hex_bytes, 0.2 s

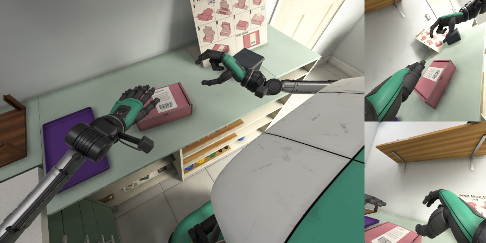R 58 386 458, -89 43 14, -28 -76 59, 55, tips 15 12 125, 23 82 125, 6 81 125, -10 40 66, -21 39 60. L -134 437 300, 7 95 31, -22 31 -92, 30, tips 55 -104 74, 27 -144 97, 4 -153 102, -17 -145 97, -40 -123 85. Base. Camera 1464, -2 83 56, 100 3 0

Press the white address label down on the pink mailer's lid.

done
